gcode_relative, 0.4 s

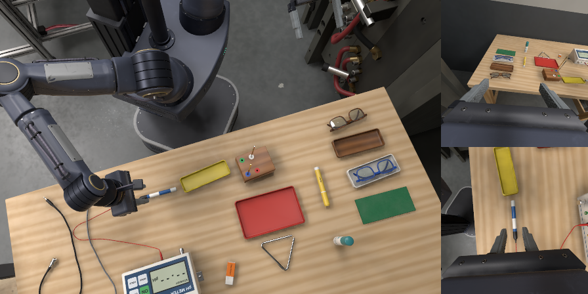R 142 -505 75, 29 23 -93, 61 -79 0, 33. L 446 76 241, 56 -68 -47, -76 -64 2, 110. Camera 396 -542 1022, -10 25 -96, 93 36 0

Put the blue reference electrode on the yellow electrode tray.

T1 G91 G1 X2.3 Y1.7 Z-4.2
